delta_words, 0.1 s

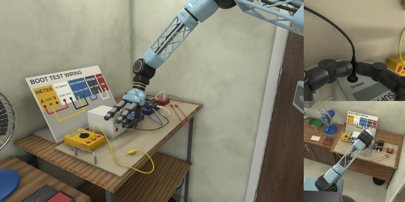R -105 409 858, -25 87 -43, -44 -50 -75, 3, tips 0 -15 159, 30 126 156, 0 11 160, -30 126 155. Base. Camera 452, 0 32 95, 100 0 0

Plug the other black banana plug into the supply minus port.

R left 4 up 2 away 4 tipleft 1 close 3t500514491i500499501m500477484r500500500 B500500500
